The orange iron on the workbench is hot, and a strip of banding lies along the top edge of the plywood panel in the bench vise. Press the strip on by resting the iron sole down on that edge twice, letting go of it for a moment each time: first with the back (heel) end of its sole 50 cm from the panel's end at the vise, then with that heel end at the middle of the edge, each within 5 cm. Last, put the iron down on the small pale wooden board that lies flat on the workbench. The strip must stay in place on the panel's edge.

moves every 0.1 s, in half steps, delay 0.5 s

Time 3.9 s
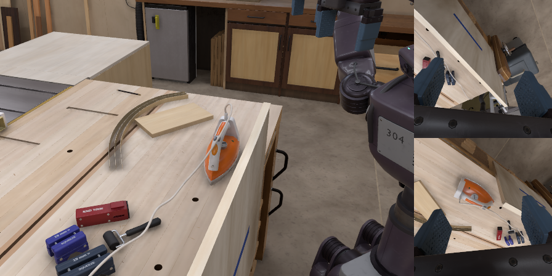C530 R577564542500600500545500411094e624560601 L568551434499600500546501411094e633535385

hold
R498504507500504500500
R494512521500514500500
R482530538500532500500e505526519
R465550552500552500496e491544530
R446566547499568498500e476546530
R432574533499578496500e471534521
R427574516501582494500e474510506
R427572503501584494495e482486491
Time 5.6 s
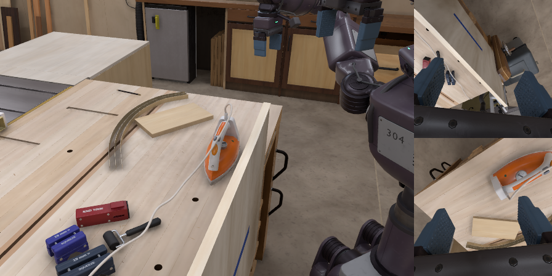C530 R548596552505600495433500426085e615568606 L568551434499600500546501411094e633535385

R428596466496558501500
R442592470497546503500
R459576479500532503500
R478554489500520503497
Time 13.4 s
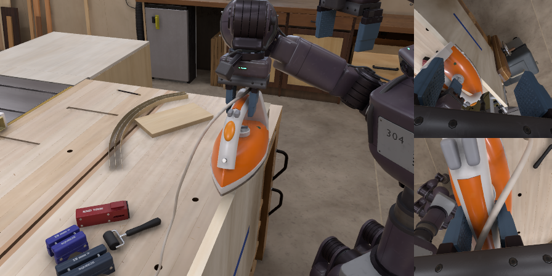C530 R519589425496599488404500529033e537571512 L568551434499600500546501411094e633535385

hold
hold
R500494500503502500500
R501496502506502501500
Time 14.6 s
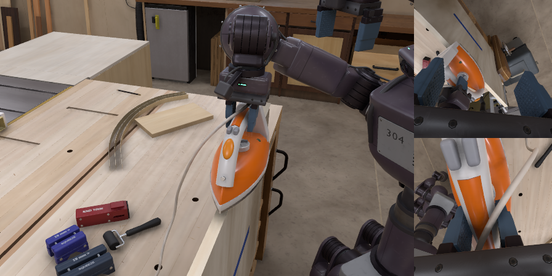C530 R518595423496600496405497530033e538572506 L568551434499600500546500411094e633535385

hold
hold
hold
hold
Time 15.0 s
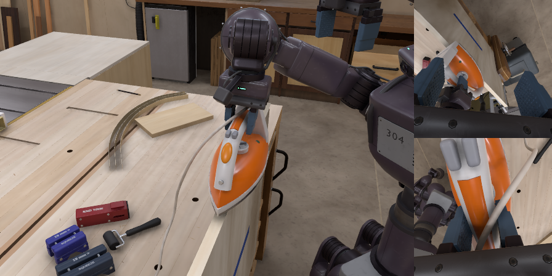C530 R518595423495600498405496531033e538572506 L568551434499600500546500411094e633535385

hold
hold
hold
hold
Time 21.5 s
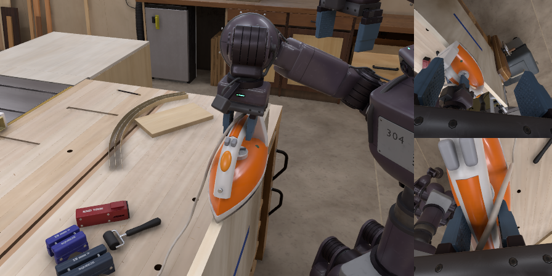C530 R518598421495600500405496531035e537573504 L568551434499600500546501411094e633535384

hold
hold
hold
hold
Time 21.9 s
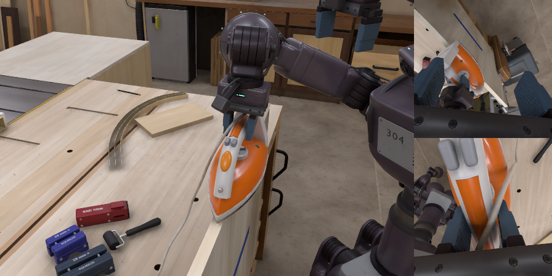C530 R518598421496600501405496531035e538573503 L568551434499600500546501411094e633535384

R500492500497498500500
R500482500496498501500
R499468493
R496456483498500501490
R492458462498500501490
R487466443498500501490
R479480431
R476490427
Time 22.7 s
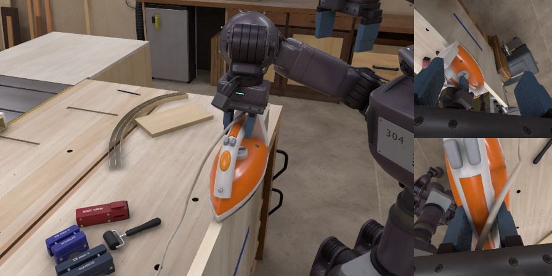C530 R517596421496600499405496531033e538573503 L567551434500600500546500411094e633535384

R480500436
R488506451
R493514472
R495520488
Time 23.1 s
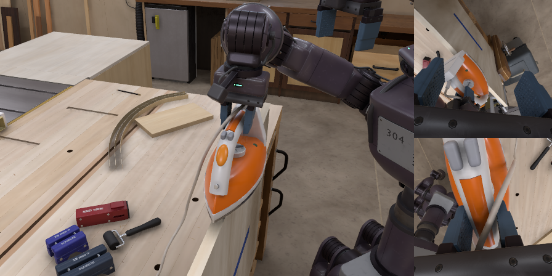C530 R514590410496600499405496531033e544571488 L568551434499600500546500411094e633535385

R496514498
R498502501
hold
hold
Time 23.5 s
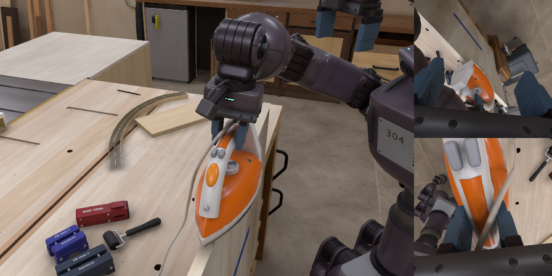C530 R511592400495600499405496531033e551573474 L568551434499600500546501411094e633535385

R501494502
hold
hold
R503494500
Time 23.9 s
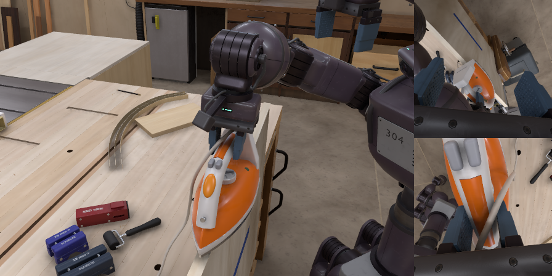C530 R511595399495600499405496531033e552575473 L568551434499600500546501411094e633535384

hold
R501494502497500500500
hold
hold
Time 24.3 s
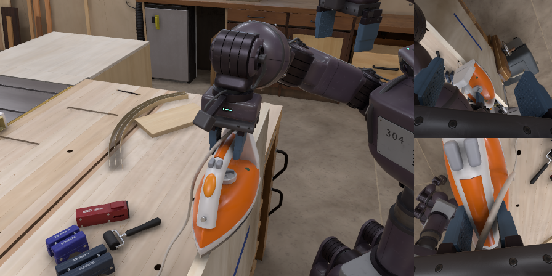C530 R510595399495600499405496531033e552575473 L567551434499600500546501411094e633535384

R500498497
R498500494
R497504490
R497504490
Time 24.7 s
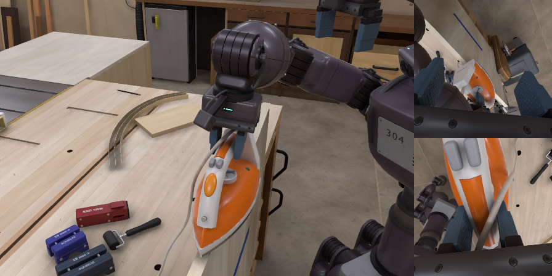C530 R511595399495600499405496531033e551575473 L568551434499600500546501411094e633535384

R498504494
R499500498
hold
hold
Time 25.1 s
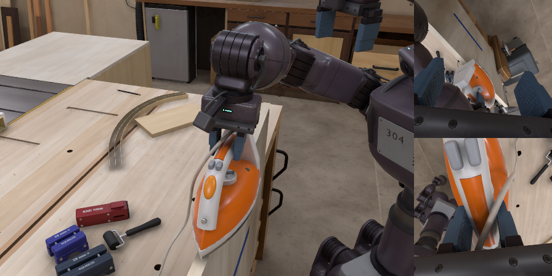C530 R510596398496600499405496531033e552575472 L568551434499600500546501411094e633535384

R500500500
hold
hold
R500494500500500500500
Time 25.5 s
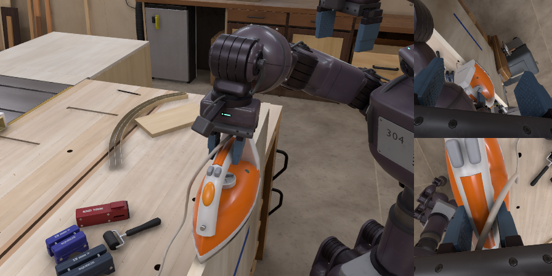C530 R510597397495600499405496531033e553576469 L568551434499600500546501411094e633535384

hold
hold
hold
hold
hold
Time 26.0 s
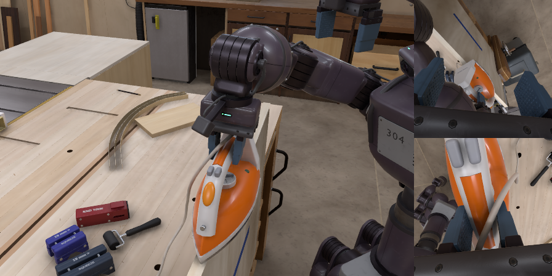C530 R510597397495600499405496531033e553576469 L568551434500600500546501411094e633535384

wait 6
R501492502
R501500502500500500532
hold
hold
hold
R500500500
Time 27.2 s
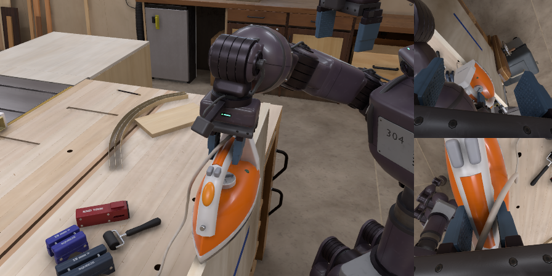C530 R510597397496600500405496531033e554576469 L568551434499600500546501411094e633535384

hold
hold
hold
hold
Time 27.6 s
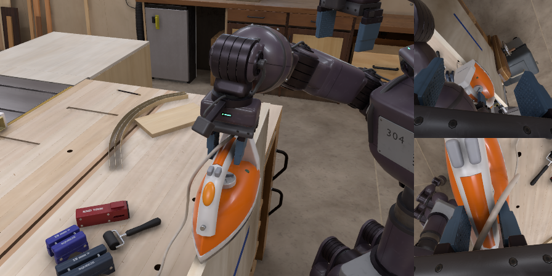C530 R510597397495600500405496531045e554576469 L568551434499600500546501411094e633535384

hold
hold
hold
hold
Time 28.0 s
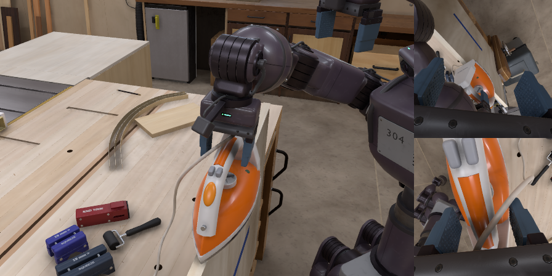C530 R510597397496600500405496531065e554576469 L568551434499600500546501411094e633535384

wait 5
R499498498498500501500
hold
hold
hold
R502508499500500500485
R503514497500500500460
R502512499499500498460
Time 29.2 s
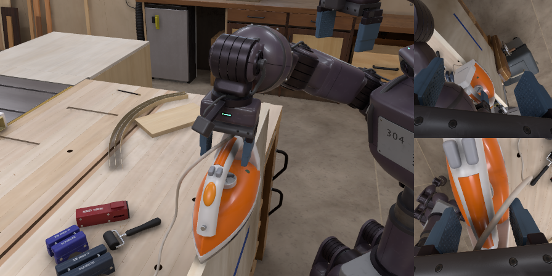C530 R510597397495600499405496531065e553576469 L568551434499600500546501411094e633535384

R500504500499500498460
R500502500500500500460
R502500499500500500460
hold
hold
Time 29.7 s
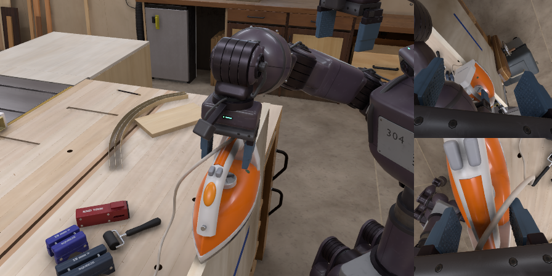C530 R510598397495600499405496531062e553577470 L568551434499600500546501411094e633535384

hold
hold
hold
R500500500498500501500
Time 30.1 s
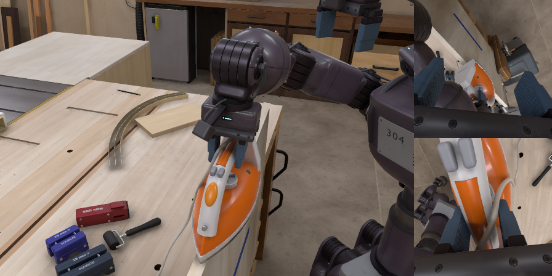C530 R510598397496600499405497531038e552577470 L568551434499600500546501411094e633535384

hold
hold
R500500500500500500510
R500500500500500500508
hold
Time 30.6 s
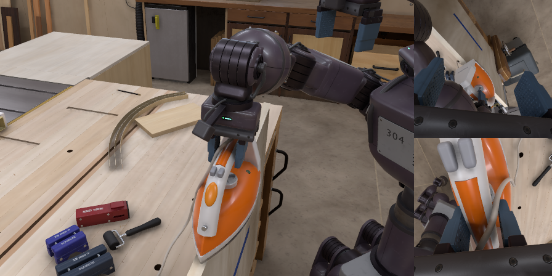C530 R510598397496600499405497531038e552577470 L568551434499600500546501411094e633535384

hold
hold
R501500504
R505498512498498501497
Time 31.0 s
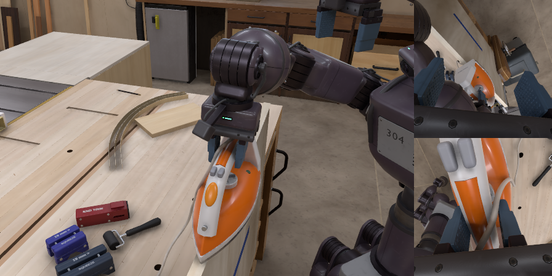C530 R510598397496600499405496531038e552577471 L568551434499600500546501411094e633535384

R503496513
R502496509500500500500
hold
hold
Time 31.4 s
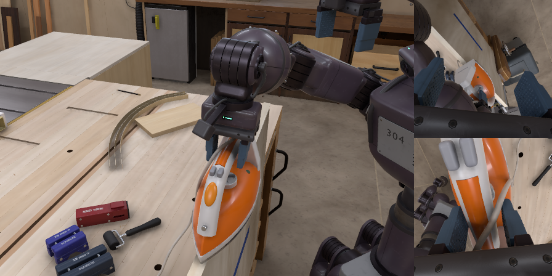C530 R511598397496600499405496531046e552577471 L568551434499600500546501411094e633535384

hold
R498500501500498500490
R500500500500498500490
R500500500498500501490
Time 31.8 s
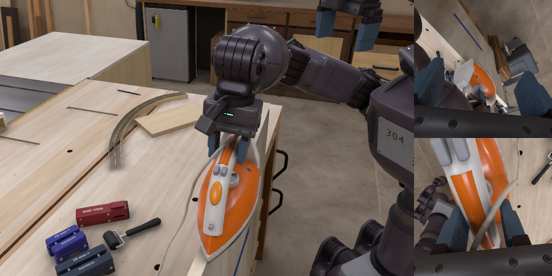C530 R511598399495600499405496531043e550576474 L568551434499600500546501411094e633535384

hold
R498500501499500498490
R500502500500500500490
R500500500500500500490
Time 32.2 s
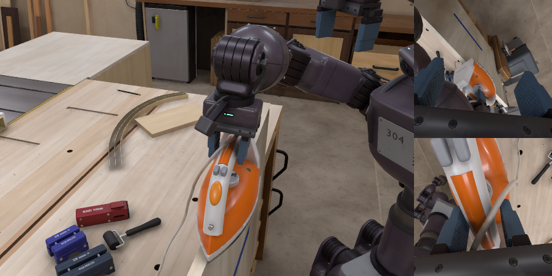C530 R511598399495600499405496531043e550576474 L568551434499600500546501411094e633535384

R498500501500500500490
hold
hold
R498498501
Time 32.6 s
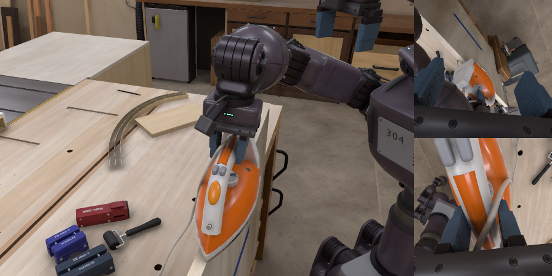C530 R511598399495600499405496531037e550576474 L568551434499600500546501411094e633535384

R498494501
R498490501
R500486500
R500482500
R501482502498500501490
R501486502498500501490
